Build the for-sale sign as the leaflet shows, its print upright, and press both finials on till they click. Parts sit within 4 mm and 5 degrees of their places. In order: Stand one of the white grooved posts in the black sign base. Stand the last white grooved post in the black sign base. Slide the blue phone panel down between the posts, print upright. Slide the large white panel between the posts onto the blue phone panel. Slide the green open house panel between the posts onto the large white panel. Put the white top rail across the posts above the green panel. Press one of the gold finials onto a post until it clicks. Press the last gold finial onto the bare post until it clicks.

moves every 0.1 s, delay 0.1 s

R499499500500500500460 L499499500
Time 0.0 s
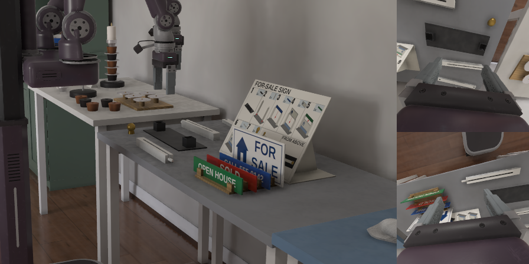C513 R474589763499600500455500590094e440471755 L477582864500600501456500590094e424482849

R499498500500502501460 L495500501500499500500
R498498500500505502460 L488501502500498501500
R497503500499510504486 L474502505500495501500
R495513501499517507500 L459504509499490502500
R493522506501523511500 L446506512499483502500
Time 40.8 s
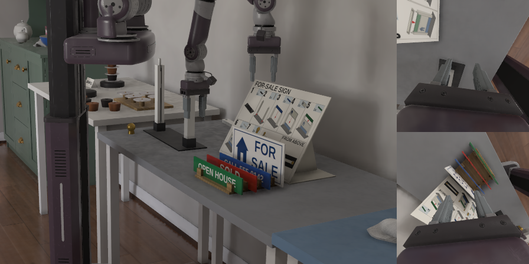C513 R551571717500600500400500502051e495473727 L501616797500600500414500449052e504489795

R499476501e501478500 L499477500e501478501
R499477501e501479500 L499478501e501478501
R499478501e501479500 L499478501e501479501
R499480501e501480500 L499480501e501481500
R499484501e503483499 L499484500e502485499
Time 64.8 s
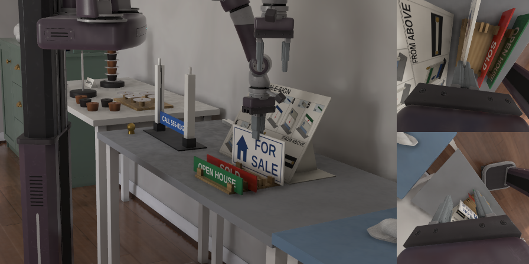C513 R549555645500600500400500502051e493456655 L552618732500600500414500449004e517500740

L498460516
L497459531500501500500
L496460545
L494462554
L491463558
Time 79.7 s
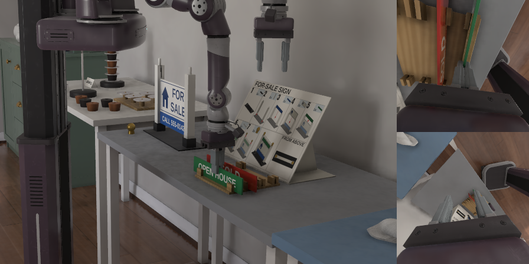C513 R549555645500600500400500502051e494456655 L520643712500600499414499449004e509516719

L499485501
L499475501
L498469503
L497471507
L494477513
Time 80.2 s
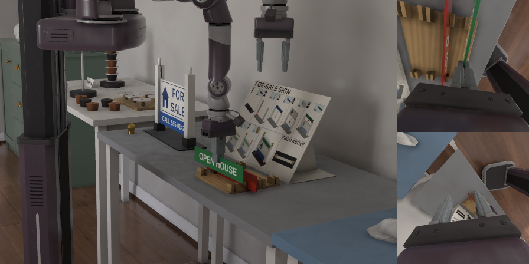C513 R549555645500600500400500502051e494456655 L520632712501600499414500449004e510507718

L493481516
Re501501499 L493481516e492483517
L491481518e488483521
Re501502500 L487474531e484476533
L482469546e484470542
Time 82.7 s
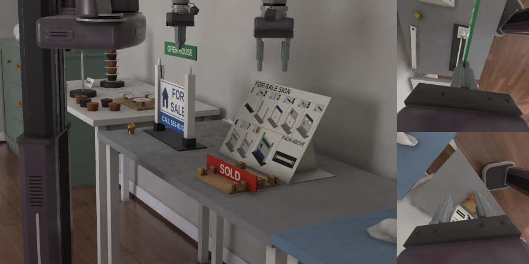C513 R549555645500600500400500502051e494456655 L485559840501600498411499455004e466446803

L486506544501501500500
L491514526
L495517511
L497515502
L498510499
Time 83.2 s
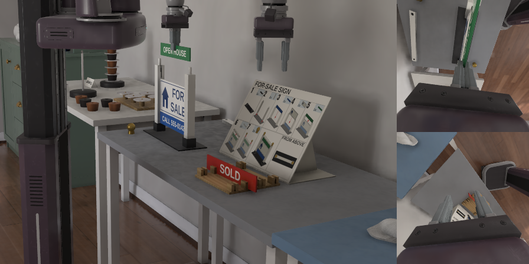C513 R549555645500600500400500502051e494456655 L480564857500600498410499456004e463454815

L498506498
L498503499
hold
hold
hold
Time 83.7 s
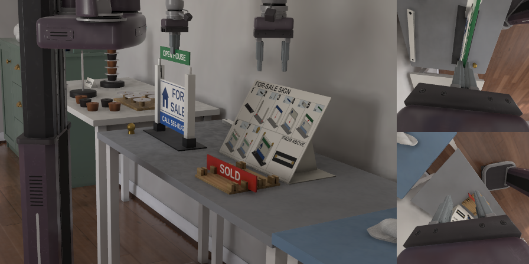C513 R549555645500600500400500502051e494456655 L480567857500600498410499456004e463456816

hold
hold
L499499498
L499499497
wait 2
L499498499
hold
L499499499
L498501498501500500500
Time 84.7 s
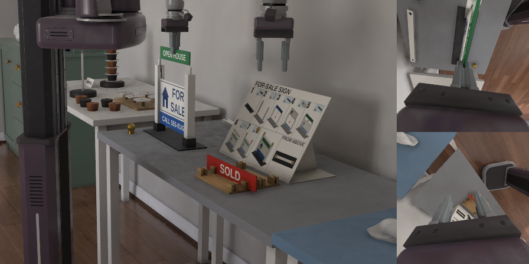C513 R549555645500600500400500502051e494456655 L480567857500600498410499456004e464456816

L498504497502500501500
L498509498
L499513499
L499516499
L499515499
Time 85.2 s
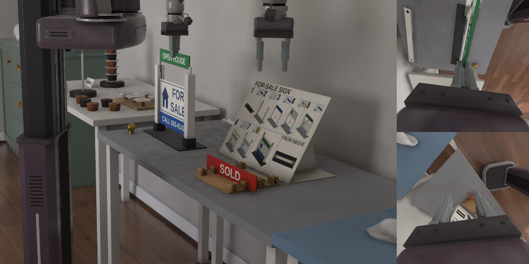C513 R549555645500600500400500502051e494456655 L480571856499600500410499456004e464458817

L498512499
L498508499
L499503499
hold
hold
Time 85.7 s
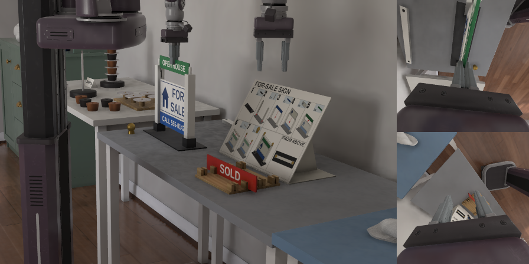C513 R549555645500600500400500502051e494456655 L480577856499600500410499456004e465463819

L499503499
L499508499
L499515499
L499518499
L499517499
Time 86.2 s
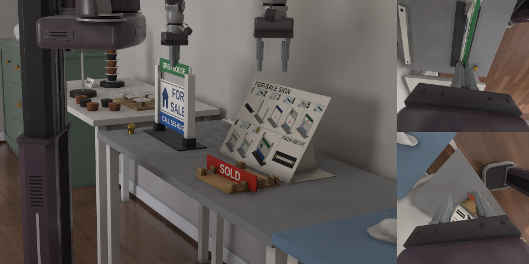C513 R549555645500600500400500502051e494456655 L480581856499600499410499456004e466466820

L499514499
L499510499
L499507499
L499503499
L498501499
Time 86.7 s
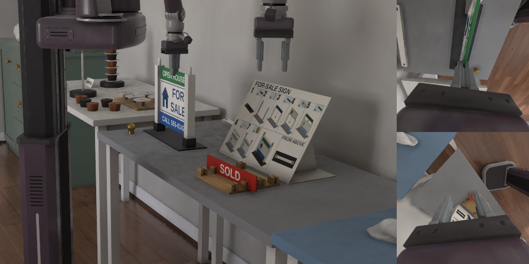C513 R549555645500600500400500502051e494456655 L480588856500600499410499456004e466471822

hold
hold
L499501499501500500540
hold
hold
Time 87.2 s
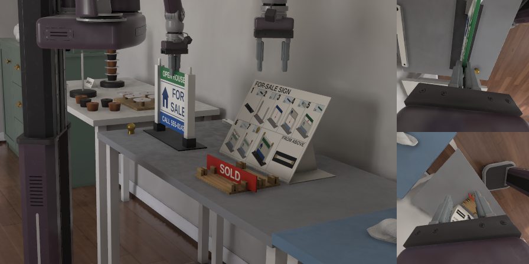C513 R549555645500600500400500502051e494456655 L480588856500600500410500456025e466471822

hold
hold
hold
L499491499500500500508
L500483499
L504473499
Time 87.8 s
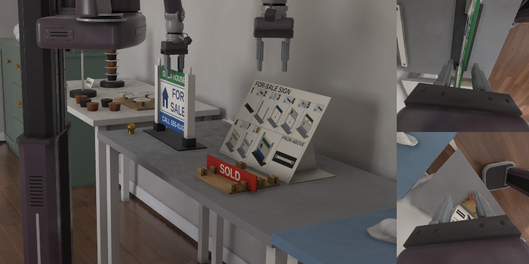C513 R549555645500600500400500502051e494456655 L480588856500600500410500456046e466471822

L510468495501500499500
L526472484500502500500
L542481471499504500500
L552489465498505501500
L553494465498506501500
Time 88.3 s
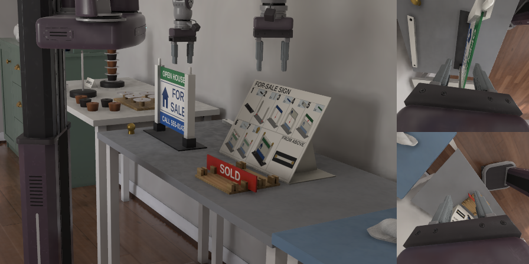C513 R549555645500600500400500502051e494456655 L491575850500600501409500459052e471461814

L546496472500506500500
L534497480500505499500
L519497490500503498500
L507498496
L502498499
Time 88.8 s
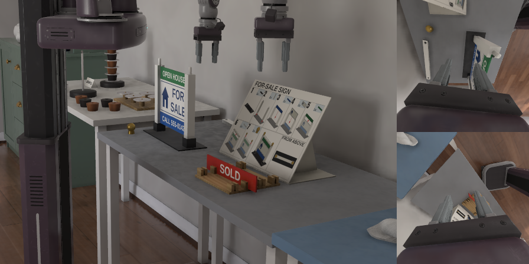C513 R549555645500600500400500502051e494456655 L512573838499600500406499467052e483460806

hold
hold
hold
B501503500
B502511500
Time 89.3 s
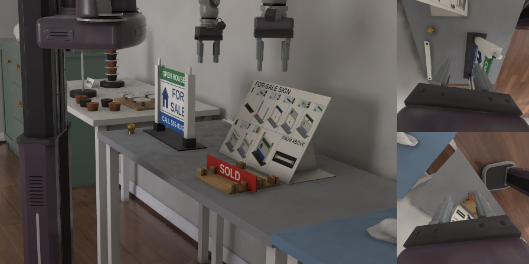C513 R549555645500600500400500502051e494456655 L513573838500600500406500467052e484460806

B505522500
B507534500
B510544500
B511553500
B513559500
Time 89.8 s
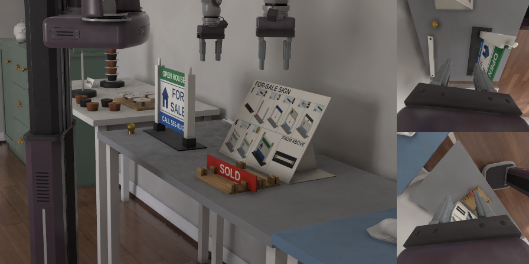C513 R552555657500600500400500502051e497456668 L515572850500600500406500467052e487461819

B513562500
B514562500
B513561500
B513558500
B511552500
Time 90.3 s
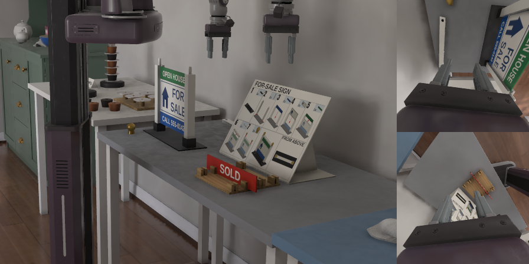C513 R560555690500600500400500502051e504456699 L523573883500600500406500467052e494460851

B509543500
B507534500
B505522500
hold
hold
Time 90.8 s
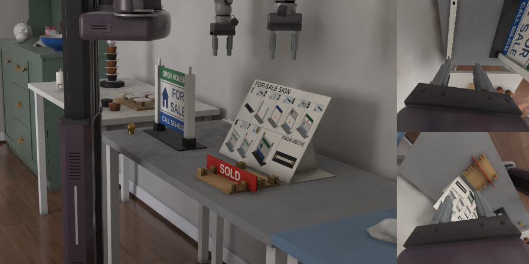C513 R565555711500600499400500502051e509456720 L528573905500600500406500467052e499460871

hold
hold
hold
hold
hold
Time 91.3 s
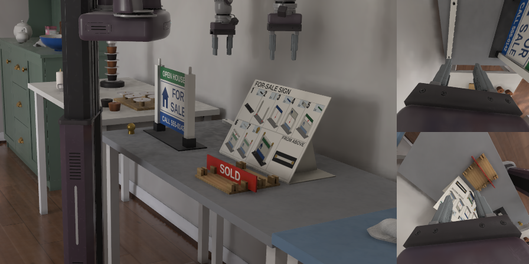C513 R565555710500600500400500502051e509456720 L528572903500600500406500467052e499460872

hold
hold
hold
R499503499e501504500 L499503499e501504500
R499510500e501511500 L499510500e501512500
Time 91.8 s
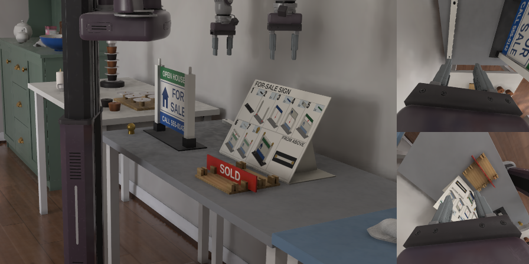C513 R565555711500600500400500502051e509456720 L528573904500600500406500467052e499460872

R499518500e501519500 L499518500e501519500
R499524500e501524500 L499524499e501524501
R499525499e502525500 L499525499e501525501
R499525499e501524500 L499524499e501525500
R499522499e501523500 L499521499e500523500
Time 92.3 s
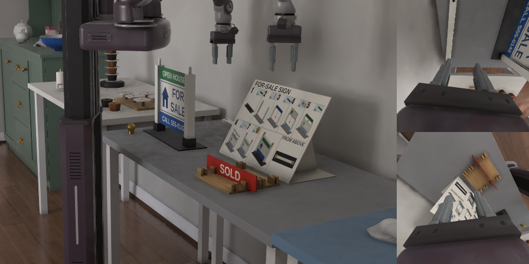C513 R565565711500600500400500502051e510466720 L528583904500600500406500467052e500470872

R498523499e500524500 L498522499e501523500
R498521499e500523500 L499521499e501522500
R499520499e500522500 L499520499e500522500
R499517499e500520500 L499516499e499520499
R499511499e499515500 L499511499e499514498
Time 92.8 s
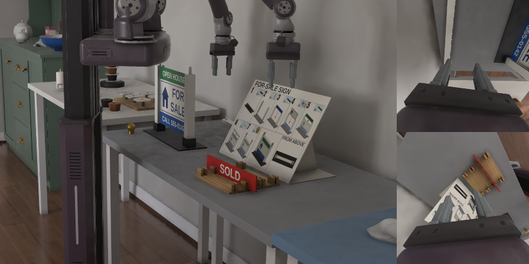C513 R565577711500600500400500502051e510478720 L528595904500600500406500467052e500482872

hold
hold
hold
hold
hold
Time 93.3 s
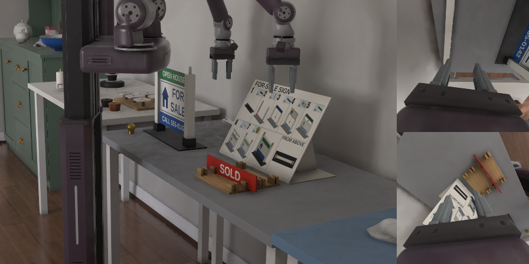C513 R565579711500600500400500502051e509481720 L528598904500600500406500467052e499485872

L502505499
L507513498
L515525498499501500500
L523536498
L530547498500500500500
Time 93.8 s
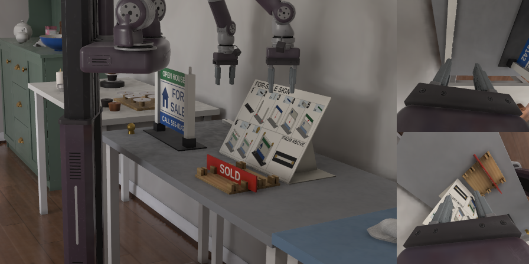C513 R565579711500600500400500502051e509481720 L533605904499600499405499467052e503491873

L534553498
L530552499
L523548499
L512538499
L504527499
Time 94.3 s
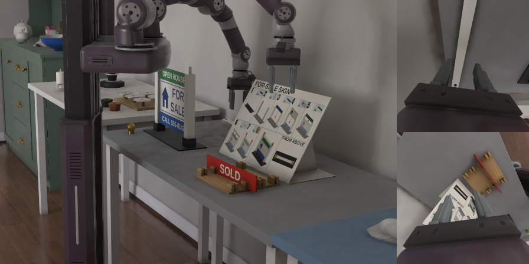C513 R565580711500600500400500502051e509481720 L547632903498600498406498467052e514518874

L501515500
L500507500
L499502500501500499500
L499501499
hold
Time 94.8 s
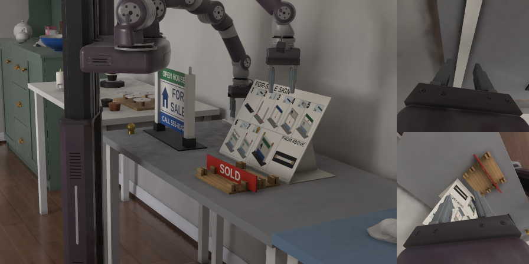C513 R565580711500600500400500502051e509481720 L548638904500600499406500467052e514527874

hold
hold
L499505499
L499513499
L499522498
L499527498501500499500
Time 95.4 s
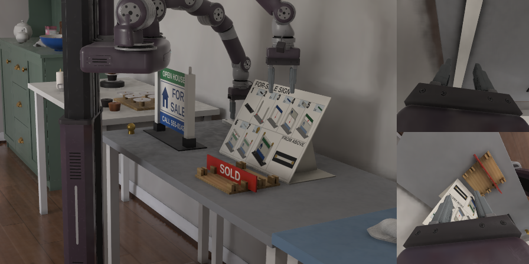C513 R565580711500600500400500502051e509481720 L548641903500600499406499467052e514530874

L499524499
L499517499
L500508500
L499502499
hold
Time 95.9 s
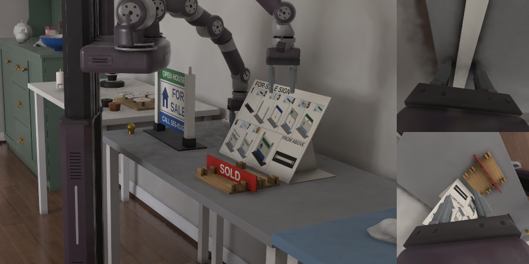C513 R565580711500600500400500502051e509481720 L548652903500600500406500467052e513541873

hold
L499499499500500500460
L499499499500500500460
L499499500500500500460
L499498500500500500490
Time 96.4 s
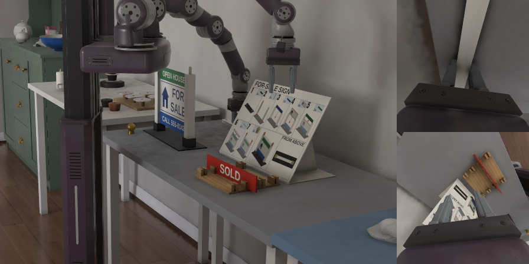C513 R565580711500600500400500502051e509481720 L548652903500600500406500467029e513541873

L499498499500500500490
L500498499500500500490
hold
L499499499
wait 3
L499493500
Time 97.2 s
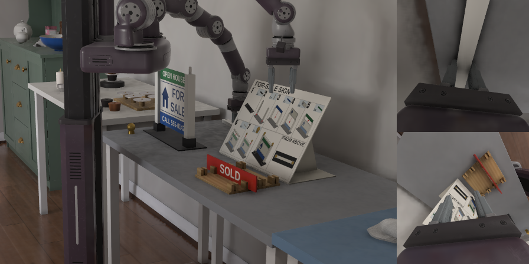C513 R565580711500600500400500502051e509481720 L548652903500600500406500467029e513541873

L499486500
L499476499
L498469499
L494462499
L488458498
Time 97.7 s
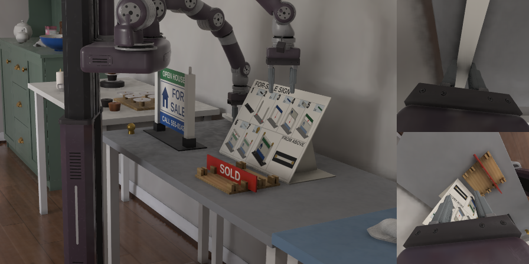C513 R565580711500600500400500502051e509481720 L548644903500600500406501467029e514532874

L479456498500499500500
L471454498
L465452498499499501500
L460449497499498501500
L455448498
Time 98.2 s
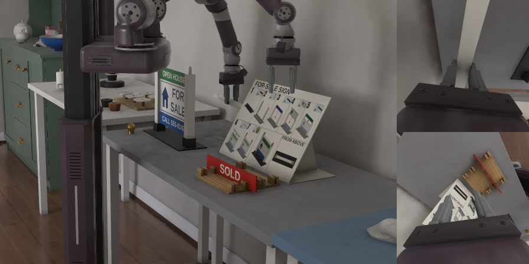C513 R565580711500600500400500502051e509481720 L537621902501600501406501466029e508505875

L451448498500498501500
L449449499
L448451499499498502500
L446452500499497502500
L445454500
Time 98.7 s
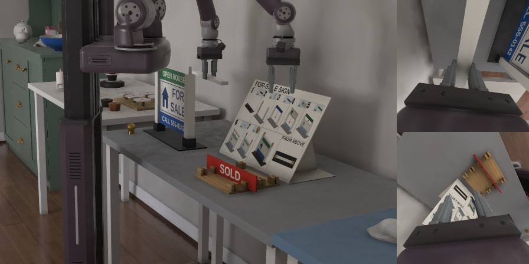C513 R565580711500600500400500502051e509481720 L513595902501600501407501463029e490478871

L444457499500498501500
L441459497500497501500
L439463494499497501500
L438468491499498501500
L436474487499498501500
